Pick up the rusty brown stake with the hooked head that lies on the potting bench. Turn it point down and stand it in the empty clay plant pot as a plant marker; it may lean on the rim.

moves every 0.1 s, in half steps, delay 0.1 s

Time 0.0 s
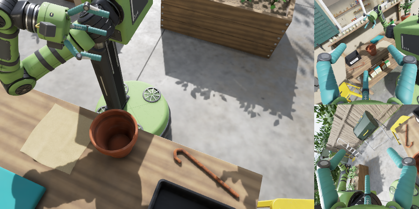C560 R470608360596529495485534407102e391657364 L553603435427507432432496573102e567655505

hold
R510512487502502501500
R526532469504506505500
R544554448507510510500
R558570434511516516500
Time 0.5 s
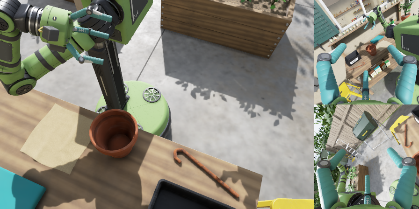C560 R472611357595530494483535408102e391658364 L553602436427507432432496573102e567655505

R568582424514520518500
R573590417513522520500
R576598417513522520500e500474490
R578602418513522520500e505468481
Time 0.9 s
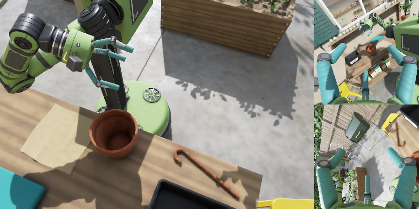C560 R483623345591540487471539413102e390656365 L553603435427507432432496573102e567655505

R580606422514524518500e511464473
R581608426514524518486e518456463
R581610434512526517500e526454457
R582614439511526519473e537456445
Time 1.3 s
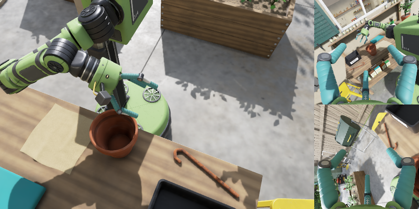C560 R495640333584550480456541420094e391651361 L553602435427507432431496573102e567655505

R581616446509526517500
R583618450509526517483
R582620455511526516500
R583620458511526516483
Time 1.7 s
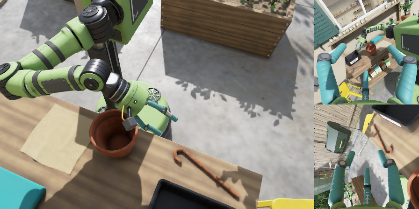C560 R508658325575560472442541429060e397644352 L553603435427507432431496573102e567655505

R582622459511528516500
R582622462509528514483
R580624465508528516500
R577622468508528516500
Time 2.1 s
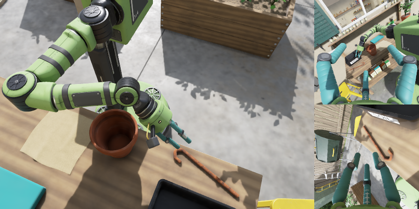C560 R521677318566567466429539441032e412640341 L553603435427507432431496573102e567655505

R573618470506528515500
R566610473506528515500
R555598477506526512500
R543584480504522511500
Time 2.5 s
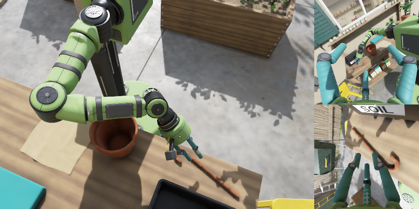C560 R532695313554574460418534454033e430641332 L553603435427507432431496573102e567655505

R531562486502516507500
R516538492
hold
R501504498500502500500
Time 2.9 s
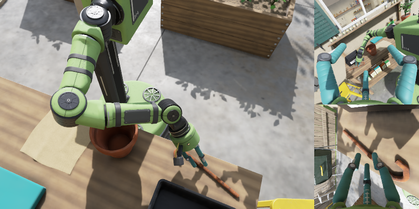C560 R537705311548577457414532461033e442643330 L553603435427507432432496573102e567655505

R500500500
hold
hold
R500504503
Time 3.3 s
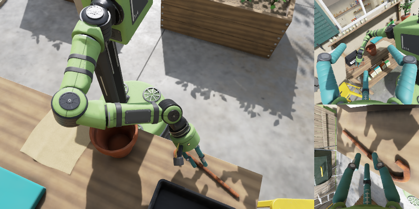C560 R537705311547577456413532462033e443643330 L553602435427507432432496573102e567655505

R498512506
R498520506500502500500
R498526506
R500526503
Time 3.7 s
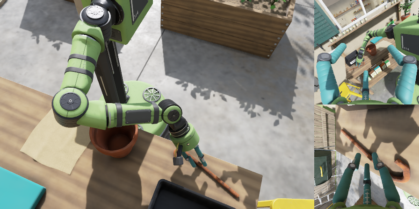C560 R537707312547577456413532462033e443644330 L553603435427507432432496573102e567655505

R500522500
R500518500
R500512500500500500467
R500512500
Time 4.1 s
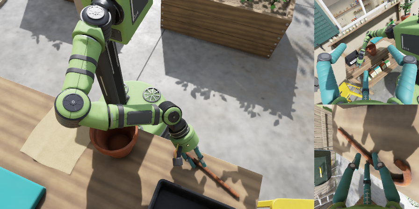C560 R537710312547576456413532462032e444645330 L553602436427507432432496573102e567655505

hold
R501508498e501494498
hold
hold
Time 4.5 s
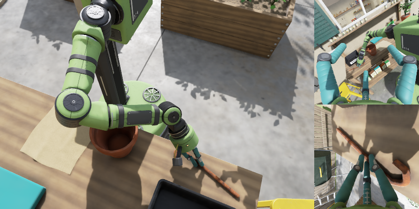C560 R537711312547576456413532463015e444645330 L553602436427507432432496573102e567655505

hold
hold
hold
R493478502508506496500
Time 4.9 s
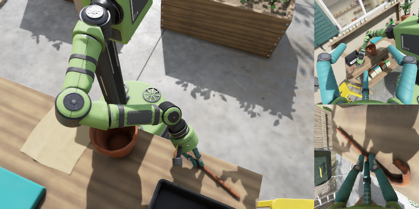C560 R537711312547576456413532462015e445644330 L553602436427507432432496573102e567655505

R485448506516512492500
R468412516524520488500
R451390525531526486500
R429382537535530484500
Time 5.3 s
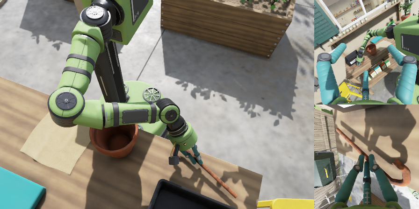C560 R534703313547578460412538472015e441643330 L553603435427507432432496573102e567655505

R417384542538532484500
R409388546538534484500
R404392550537534485500
R400396552538534486500e409506544
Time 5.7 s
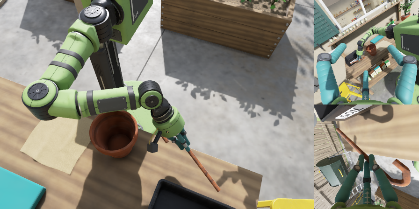C560 R521685320548582467413549497015e426640333 L553603435427507432432496573102e567655505

R397398555537534488500e416516544
R393402557539536489500
R392406559539536489500
R391412560537536491500
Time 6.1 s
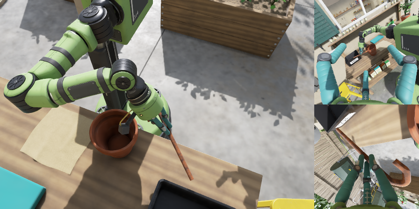C560 R505669328548584475419553524015e413641340 L553602435427507432432496573102e567655505

R390414562539536492500e448524541
R389418566538536494500e456526537
R387424569539538495500
R387432572538538496500e450510545
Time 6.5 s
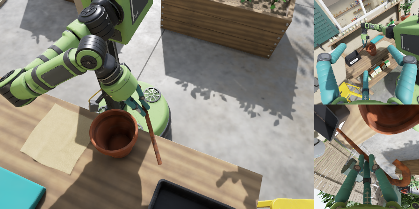C560 R488656337548586483428549549015e403644347 L553602435427507432432496573102e567655505

R387442575538536496500e439492564
R397458572532532497500e427482583
R410472565526526499500e427474593
R439484547517516501500e444482573
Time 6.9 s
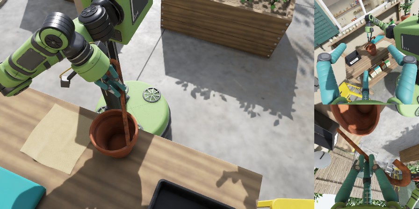C560 R471647348547588491441539571015e395645356 L553603435427507432432496573102e567655505

hold
hold
hold
hold
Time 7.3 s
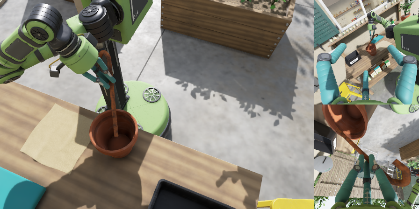C560 R465646353546588494444535575015e388643365 L553602435427507432432496573102e567655505

R499498502
R499500502500502500500
R503512500506508499500
R508528493510514500500
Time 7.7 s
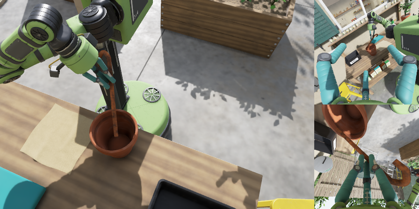C560 R465646353546588494445534576015e388643365 L553602435427507432432496573102e567655505

R513548487517520501500
R513560483522526501500
R515570481526528502500
R514574478526530502500e491506516
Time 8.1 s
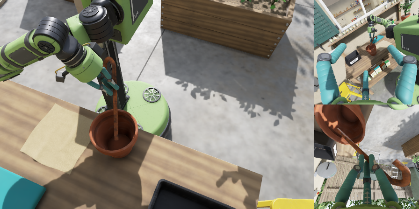C560 R467653351545589497453526584015e386643367 L553603435427507432432496573102e567655505

R514576475526532502500e494506511
R512576474526532502500
R509572474523528503500
R505564476520524503500
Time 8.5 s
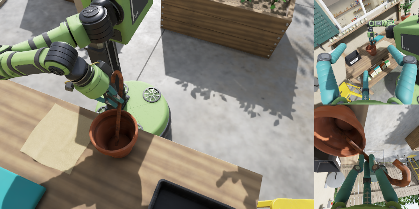C560 R469666347544590503468512594015e385644369 L553602435427507432432496573102e567655505

R503550482514518501500
R500536490510512500500
hold
hold
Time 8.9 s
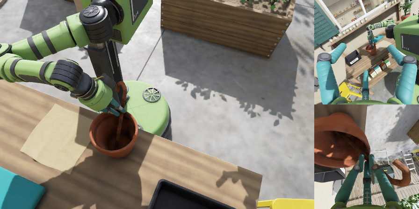C560 R470674344544590506477504597015e385643370 L553603435427507432432496573102e567655505

R500502500
R500500500
hold
hold
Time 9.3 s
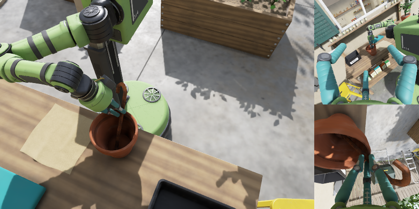C560 R470675344544590506478504597015e385643370 L553603435427507432432496573102e567655505

R500500500500500500515
hold
hold
hold
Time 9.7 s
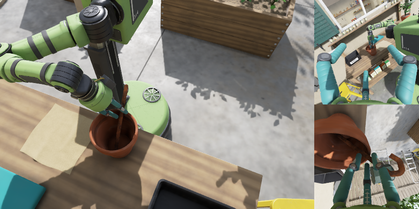C560 R470675344544590506478504597030e385643370 L553603435427507432432496573102e567655505

R494486501
R484462498e501504498
R471430495500500500512
R459402494
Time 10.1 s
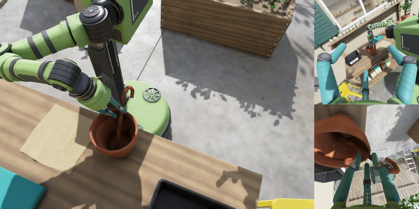C560 R469671344544590506478504597030e385643370 L553603435427507432432496573102e567655505

R452384494500500500540e504476491
R446376494500500500536e507472485
R451382495502500501540e507462488 Le500500500
R458402496502498501525e500452500
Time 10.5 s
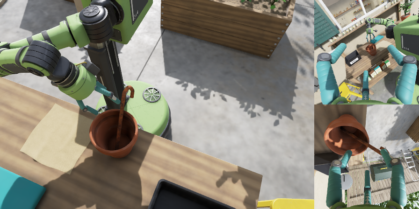C560 R461654343544590506478504598081e385641369 L553602435427507432432496573102e567655505

R471430498e497454508
R484458501
R494480501500500500500
hold
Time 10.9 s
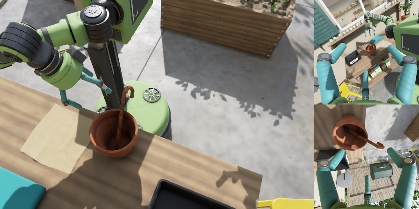C560 R457643342544590507478504597102e385634370 L553602435427507432432496573102e567655505

hold
hold
hold
hold
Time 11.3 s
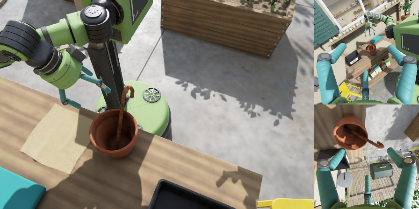C560 R457642342544590506478504597102e385633370 L553603435427507432432496573102e567655505

hold
hold
hold
hold
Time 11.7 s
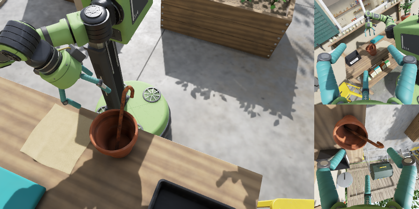C560 R457642342544590506478504597102e385633370 L553603435427507432432496573102e567655505

hold
hold
hold
hold
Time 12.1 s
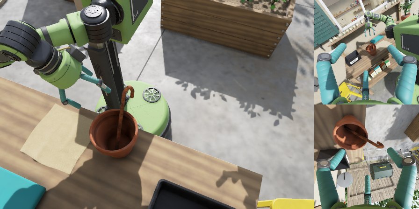C560 R457642342544590506478504597102e385633370 L553603435427507432432496573102e567655505

hold
hold
hold
hold
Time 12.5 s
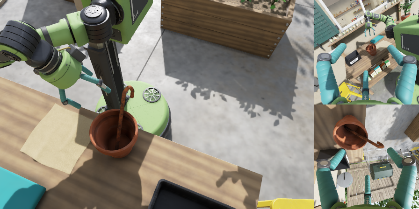C560 R457642342544590506478504597102e385633370 L553603435427507432432496573102e567655505

done
